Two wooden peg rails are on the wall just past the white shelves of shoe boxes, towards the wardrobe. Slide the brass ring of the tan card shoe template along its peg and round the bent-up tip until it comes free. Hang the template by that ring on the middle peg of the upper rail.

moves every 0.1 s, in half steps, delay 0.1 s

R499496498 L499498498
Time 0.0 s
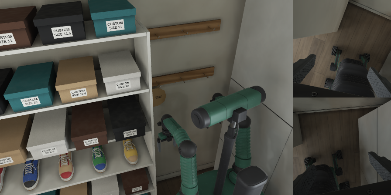C534 R619799579500600500592500539110e635725502 L521799523500600500592500539110e543720448

B499501506
B498502520
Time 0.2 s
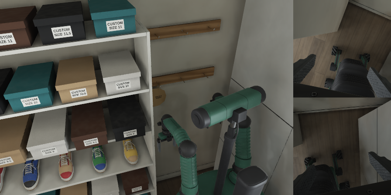C534 R619799579500600500592500539110e635725502 L521799523500600500592500539110e542720448

B496504536
B495506550
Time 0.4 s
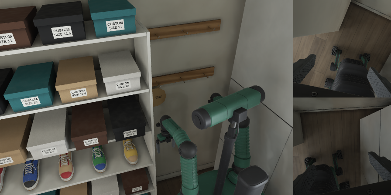C534 R613800579500600500590500543110e633725503 L518799519500600500590500543110e542720446

B494507558
B493507558
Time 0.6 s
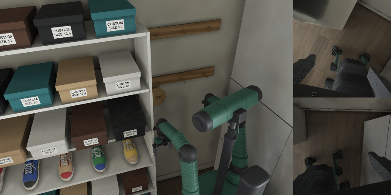C534 R601799578500600500586500550110e628725504 L511799511500600500587500550110e541720441

B494506551
B496504538
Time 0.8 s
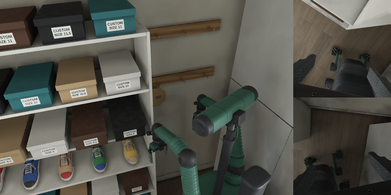C534 R587799575500600500582500558110e621725504 L504800500500600500582500557110e540720434

L504496501 B498502521
hold
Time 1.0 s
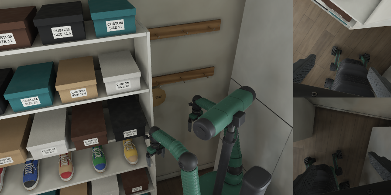C534 R579799573501600500579500562110e616725504 L500799494500600500579500562110e540720428

hold
hold
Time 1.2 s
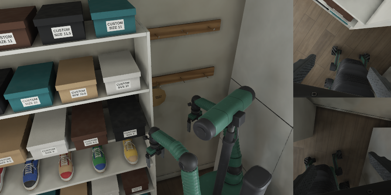C534 R580799574500600500578500562110e615725505 L500799494500600500579500562110e540720428

hold
hold
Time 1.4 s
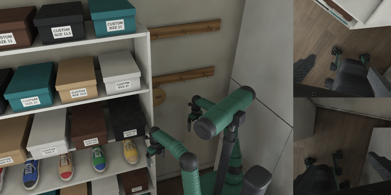C534 R580799574500600500579500562110e616725505 L501799494500600500579500562110e541720428

R497494499503500501460
R486482502508502504460
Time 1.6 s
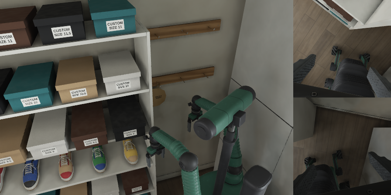C534 R580799574500600500579500562110e616725505 L501799494500600500579500562110e540720428

R473468509515504508460
R460452513525506513472
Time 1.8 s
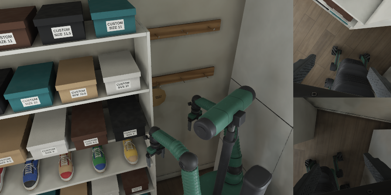C534 R578797575498600503579499561083e616724504 L501799495500600500579500562110e540720428

R450442516532506515500
R447436517535508516500
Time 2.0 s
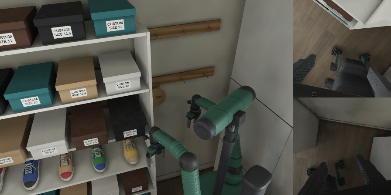C534 R573792576494599513581497559062e616723500 L501799495500600500579500562110e540720428

R445436518533508517500
R445436518533508517500
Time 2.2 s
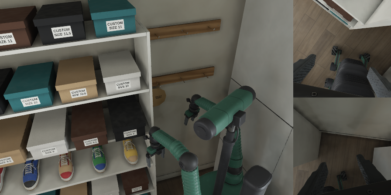C534 R566784579487595528583495555062e617721494 L501799494500600500579500562110e540720428

R447436519533506517500
R447434519535506518500
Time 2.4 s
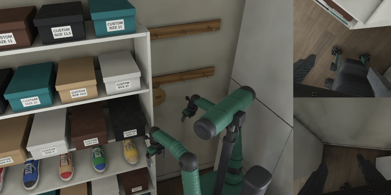C534 R560778581483590539585493553062e617721491 L500799494500600500579500562110e540720428

R447432517535508518500
R447434517535508516500
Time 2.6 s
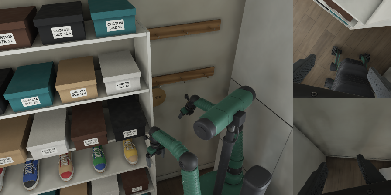C534 R556773583480585548586492550062e618720489 L501799494500600500579500562110e540720428

R447434517535508516500
R449434516533508517500
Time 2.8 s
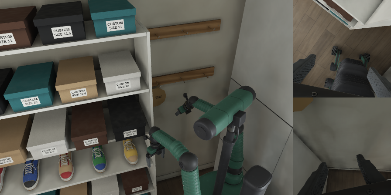C534 R551766585477578559588491547062e618720487 L501799494500600500579500562110e540720428

R449432518533508519500
R449430516535506518500
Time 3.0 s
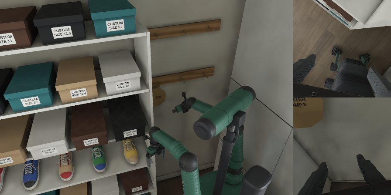C534 R545760587474569568590491543062e618720486 L500799494500600500579500562110e540720428

R449430516535506516500
R450430516535508516500
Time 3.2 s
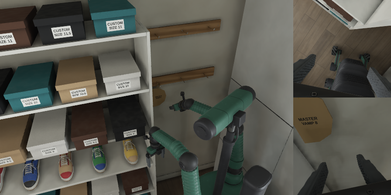C534 R540753589472558576591492540062e617720485 L500799494500600500579500562110e540720428

R450430516535508516500
R450430514535506516500
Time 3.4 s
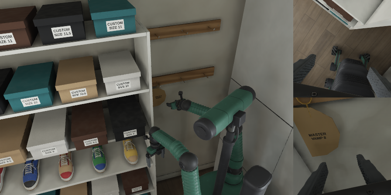C534 R534746591472547583593493536062e616720486 L500799494500600500579500562110e540720428

R450430514535506518500
R452432513535508518500
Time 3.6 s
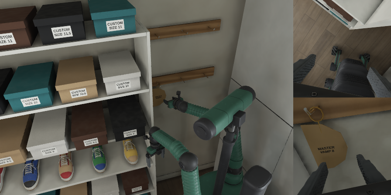C534 R529738592471535589594494533062e614721488 L500799494500600500579500562110e540720428

R452430513535508516500
R456434512532508515500
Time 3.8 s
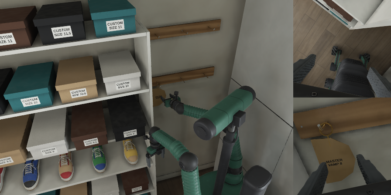C534 R523732594472523593595496530062e611722490 L500799494500600500579500562110e540720428

R463440510530506514500
R473454509525504511500
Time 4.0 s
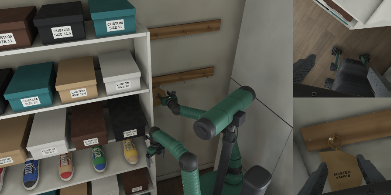C534 R518725595473511596596498527062e607723493 L500799494500600500579500562110e540720428

R483468505517504507500
R495482504
